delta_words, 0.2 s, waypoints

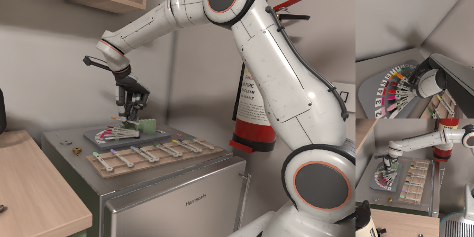R -177 236 889, 0 100 0, 36 0 93, 5, tips 21 53 176, 34 79 178, 10 79 178, -14 61 80, -31 60 72. Base. Camera 321, 3 24 97, 99 -11 0

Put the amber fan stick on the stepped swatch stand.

R right 1 down 7 away 1 close 5t501515495i499494498m499494497r500500500l501500500
